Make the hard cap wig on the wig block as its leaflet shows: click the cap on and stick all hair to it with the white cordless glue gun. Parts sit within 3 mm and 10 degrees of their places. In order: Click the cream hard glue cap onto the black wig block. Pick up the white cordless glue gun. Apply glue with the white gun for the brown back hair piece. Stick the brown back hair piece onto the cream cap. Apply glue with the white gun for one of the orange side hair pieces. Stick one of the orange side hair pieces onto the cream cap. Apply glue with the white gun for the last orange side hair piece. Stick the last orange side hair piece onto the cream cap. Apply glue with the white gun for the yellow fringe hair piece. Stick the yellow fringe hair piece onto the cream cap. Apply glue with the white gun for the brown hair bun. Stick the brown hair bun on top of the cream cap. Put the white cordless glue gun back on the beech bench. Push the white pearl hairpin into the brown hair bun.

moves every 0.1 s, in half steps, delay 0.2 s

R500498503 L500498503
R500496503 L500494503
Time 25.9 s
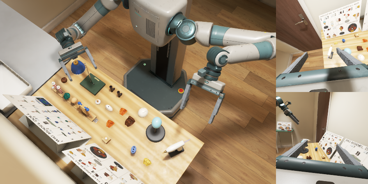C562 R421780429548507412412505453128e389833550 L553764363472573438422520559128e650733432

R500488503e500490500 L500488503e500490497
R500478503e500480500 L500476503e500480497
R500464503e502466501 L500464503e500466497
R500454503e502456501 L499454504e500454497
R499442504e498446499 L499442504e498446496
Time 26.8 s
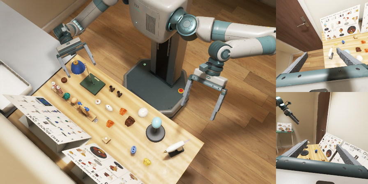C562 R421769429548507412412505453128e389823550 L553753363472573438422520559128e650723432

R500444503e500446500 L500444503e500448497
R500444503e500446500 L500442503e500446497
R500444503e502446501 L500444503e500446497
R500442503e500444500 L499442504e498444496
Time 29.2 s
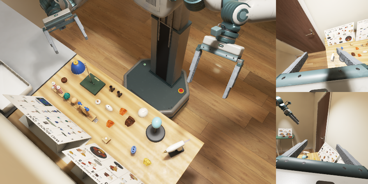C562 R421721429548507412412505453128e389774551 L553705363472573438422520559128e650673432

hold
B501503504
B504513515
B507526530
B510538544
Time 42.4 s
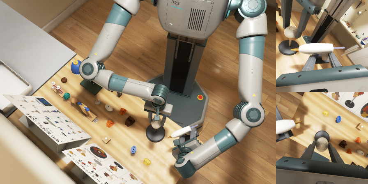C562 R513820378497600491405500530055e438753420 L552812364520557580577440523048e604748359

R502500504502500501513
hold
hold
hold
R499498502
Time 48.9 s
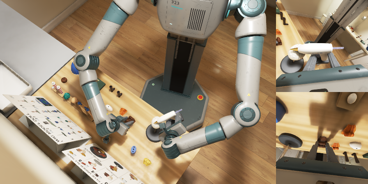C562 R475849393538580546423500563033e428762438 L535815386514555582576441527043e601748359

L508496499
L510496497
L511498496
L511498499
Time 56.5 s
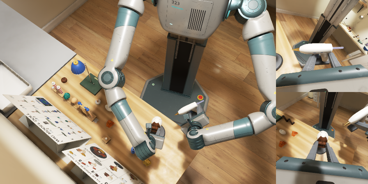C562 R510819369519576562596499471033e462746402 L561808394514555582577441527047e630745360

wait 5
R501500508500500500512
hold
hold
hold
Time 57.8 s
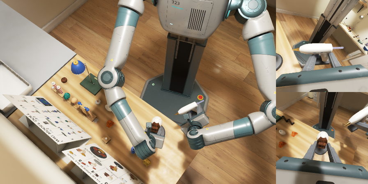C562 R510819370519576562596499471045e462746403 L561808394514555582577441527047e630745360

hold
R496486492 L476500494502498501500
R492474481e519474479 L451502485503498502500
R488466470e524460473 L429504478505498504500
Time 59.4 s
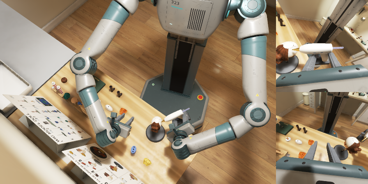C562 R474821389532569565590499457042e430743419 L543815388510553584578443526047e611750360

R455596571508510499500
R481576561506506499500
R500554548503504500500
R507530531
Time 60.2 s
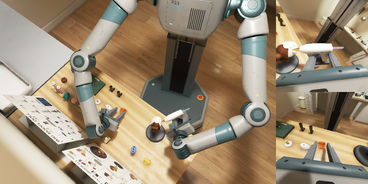C562 R463843406539564567587500450042e426755433 L543815388510553584578443526047e611750360

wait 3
R504498501
hold
hold
R502498501
hold
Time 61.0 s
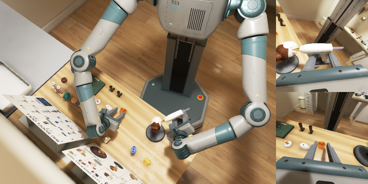C562 R463844406539564566587500450042e426755433 L543815388510553584578443526047e611750360

hold
R509508515 L502504501
R516520525 L502510501502500501496
R521530534 L502510501
R519530535
R516522528 L502500504
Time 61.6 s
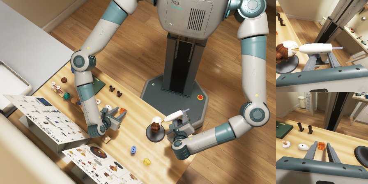C562 R465846408539564566587500450042e426756434 L543816388510552585578443526044e611751360

R511516521 L505498506
L505498509
R504502508500500500482 L507498511
L506498512
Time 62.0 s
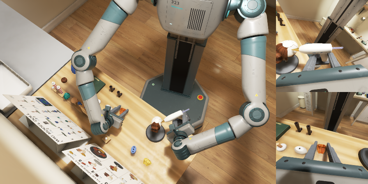C562 R467850412539564567587500450042e426759437 L543817388510552585578444526044e611751360

L505498514
R502498501 L503496512
L503496512e500494497
R502498501500500500492 L503496510
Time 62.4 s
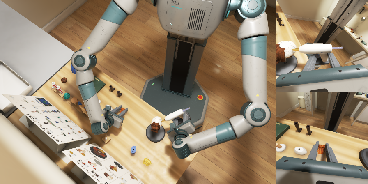C562 R467850413539564567587500450029e426759437 L544817390510552585578444526044e612752361

L499494507
L496494505
L495492504
L496492502
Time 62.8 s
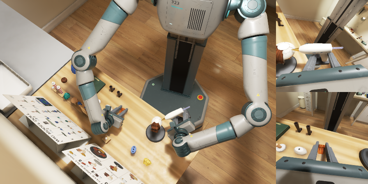C562 R467850413539564567587500450029e426759437 L544816391510552585578444526044e613751360

L496492499
L498494496
L499496494
L499498494
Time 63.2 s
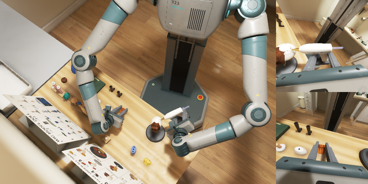C562 R467850413539564567587500450029e426759437 L543816391510552585578444526044e612750360

L499498494
L498498493
L498496493
L498498493
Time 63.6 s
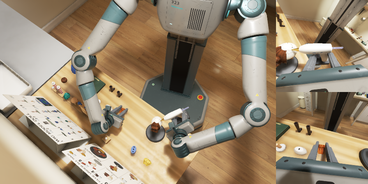C562 R467850413539564567587500450029e426759437 L543816390510552585578444526044e611750360

L499498494500500500504
hold
hold
L502496501500500500497
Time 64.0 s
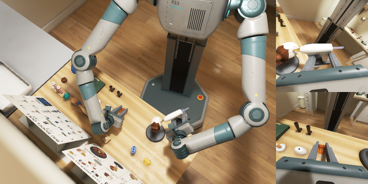C562 R467850413539564567587500450029e426759437 L542816389510552585578444526049e610750360

hold
hold
L502498501
hold
hold
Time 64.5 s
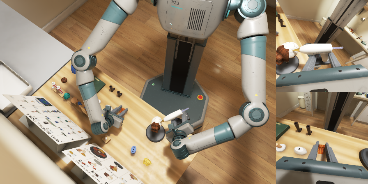C562 R467850413539564567587500450029e426759437 L542815388510552585578443526047e610750360

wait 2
R503464502501504508500 L500472503
R510430503499508517500e457454507 L506452499
R531404506497514533500 L530452490
R556400513496520545500 L562470479
R583402517495528555500 L588486472
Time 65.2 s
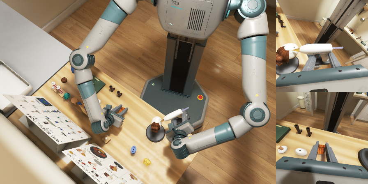C562 R467848413538565566586502449029e422756438 L542814388510552585578443526047e611749359

R608410518493534561500 L604492464
R626418507489538563500 L611494462500500500500
R636428491485540562500 L613494461
R639440471482542559500 L613494461
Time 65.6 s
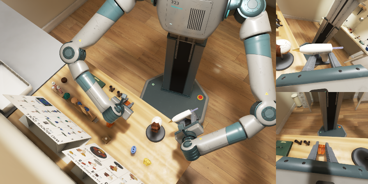C562 R479830415524577559573525437029e415746438 L554809384510552585578444526047e622745358

R641452452480544558500 L612494463e568476507
R637462437476546557500 L612494463e565472507
R634468425473548555500 L611496462e561468507
R629474413468548554500 L589496470e543472503
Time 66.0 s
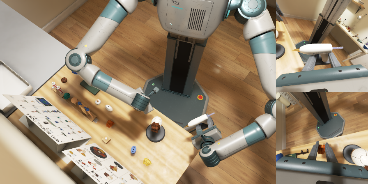C562 R502819411506588547544540419029e427742422 L573808377509552585579444526047e636742360

R620478398464548550500 L553496483
R600484380460548548500
R580492364458548544500
R536504376459544539500
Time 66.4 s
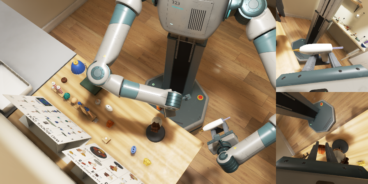C562 R524815397487594532508533406029e453739403 L589808372509552585579444526047e645737361

R487522409461540533500 L498496503
R451530452470528522500
R441528485481516511500
R453520502
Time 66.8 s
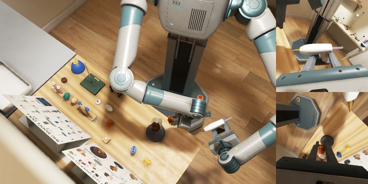C562 R534815378472594518480513403029e475735394 L590808372510552585579444526047e645737361

R474510508
R491504505499500502500
hold
hold
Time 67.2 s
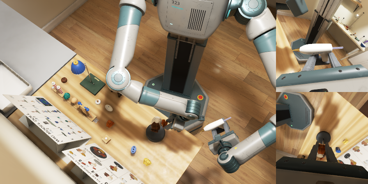C562 R526819374467594511470501405029e470735395 L589808372510552585578444526047e645737361

R498498503
hold
hold
R495498504
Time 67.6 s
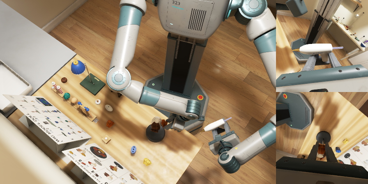C562 R526820374467594511470500405029e471736395 L590808372510552585578444526047e645737361

R495498504
hold
hold
hold
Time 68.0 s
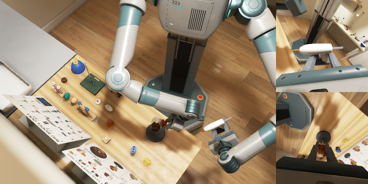C562 R525820374467594511470500405029e470735395 L590808372510552585578444526047e645737361

R489502507
R481506508
R480508510
R484506508
hold
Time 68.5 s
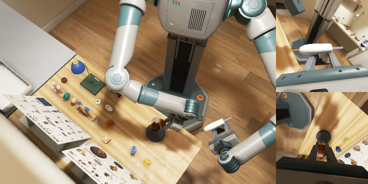C562 R524820375467594511470500405029e469736396 L590808372510552585578444526047e645737361

R491502505
hold
hold
hold
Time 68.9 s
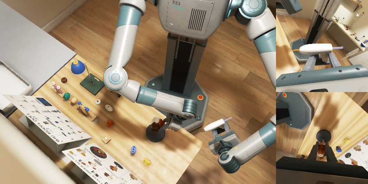C562 R523821375467594511470500405029e467736396 L590808372510552585578444526047e645737361

hold
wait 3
R492502504499502502513
hold
hold
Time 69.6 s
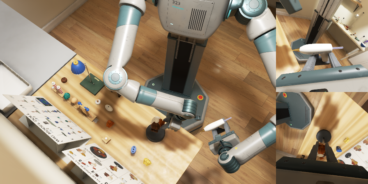C562 R522821375467594511470500405029e467736396 L590808372510552585578444526047e645737361

R500498503500500500500
hold
R503496502
hold
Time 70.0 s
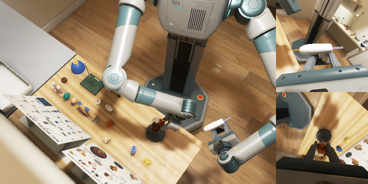C562 R521821376467594511469500405042e467736397 L589808372510552585578444526047e645737361

R502496501
hold
hold
hold
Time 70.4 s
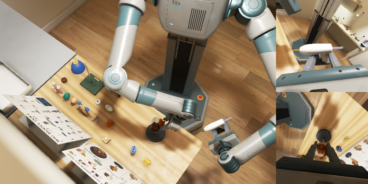C562 R522821375467594511469500405042e467736396 L590808372510552585578444526047e645737361

hold
hold
R500498503
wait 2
R507484501
R515470497
R522458494
R518452496498502499510
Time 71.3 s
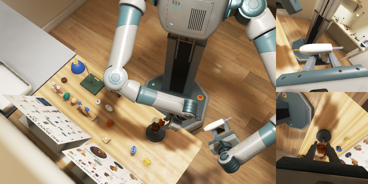C562 R523820375467594511469500405042e468736396 L590808372510552585578444526047e645737361

R497438500494518498500e484446488
R467424507489536494500e447436497 L495496504
R425428515485554493500 L470496512500500497500
R392444525485564491500 L442494523501500496500
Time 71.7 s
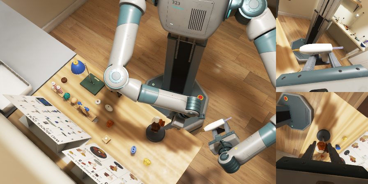C562 R525813374467594511467499406052e469731394 L590808372510552585578444526047e645737361

R371466529485568491500 L414492532502500494500
R363482530486570492500 L398490537502500494500
R361496532488570493500 L393492541503500492500
R363504533491572493500 L393492541503500492500
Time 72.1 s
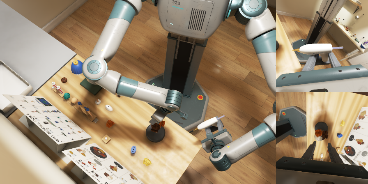C562 R510803377476596511437493422052e448723400 L582808374511552585577442525047e640738360

R363512533492572494500 L393492541503498492500
R363520533492572494500 L390490541503498492500e402514490
R367536531495570494500 L388492540503498492500
R372550528495570494500 L388492540502500494500
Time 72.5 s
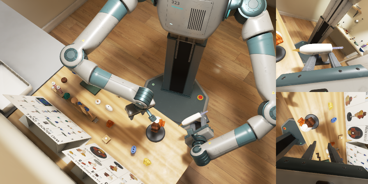C562 R484804382487598513409493460052e425724416 L562806381513549586574437524047e626742358

R382570528498570493500 L393492541502500494500
R393586523499572494500 L399492538502500494500
R406600523501572496500 L413492534502498494500
R417608522501570496500 L432496526501498496500
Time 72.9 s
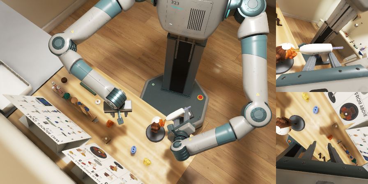C562 R463813386497599515400497501052e409728435 L543805387515547587571434523047e610744357

R434606520502564497500 L459506517
R451596518502556497500 L481518508
R473580515502540497500 L496518505500500500500
R489562511501526498500
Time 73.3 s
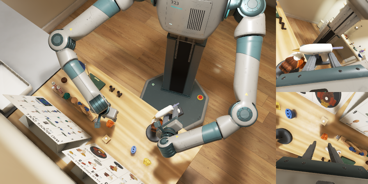C562 R449831389506599516408500540052e405736448 L531806391516546587569432523047e598746358

R498538506
hold
hold
hold
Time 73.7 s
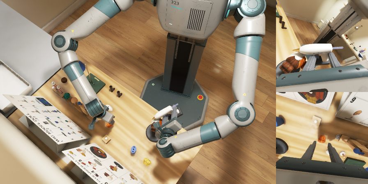C562 R446841391510598516415500553052e406741451 L531808391516546588569432523047e596748359

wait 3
R506496502
R507496501
hold
hold
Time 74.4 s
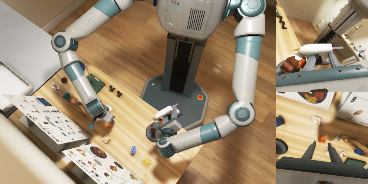C562 R446842391510598516415500553052e406742451 L531808391516546587569432523047e596748359

hold
hold
R503516502 L504504501501502498500
R505534506499500502500 L504510501501502498496
R505546509
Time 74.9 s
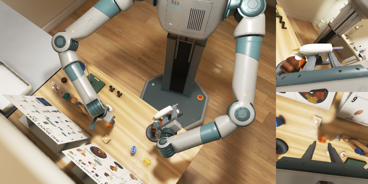C562 R447841391510598516415500553052e406742451 L531808391516546587569432523047e596748359

R505546509 L503504502
R505536506 L504500505
R505526506 L505498509
L506498512
